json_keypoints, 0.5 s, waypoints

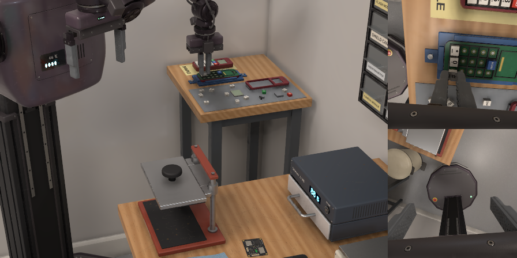R 306 -29 357, 0 0 -100, 0 -100 0, 110. L -16 629 45, -1 0 -100, 48 88 0, 11. Base. Camera 1346 -782 880, -62 62 -47, 71 70 -1
{"right": {"points": [306.4, -28.9, 476.9, 306.4, 36.1, 356.9, 306.1, -93.9, 356.9]}, "left": {"points": [-15.5, 629.1, 164.8, -8.8, 642.8, 44.7, -23.5, 615.5, 44.8]}, "base": [0.0, 0.0, 0.000]}

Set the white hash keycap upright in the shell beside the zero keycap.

{"right": {"points": [305.7, -28.8, 477.0, 305.9, 36.3, 357.1, 305.7, -93.7, 357.0]}, "left": {"points": [-16.1, 629.3, 153.2, -9.4, 642.0, 33.2, -22.7, 617.3, 33.1]}}
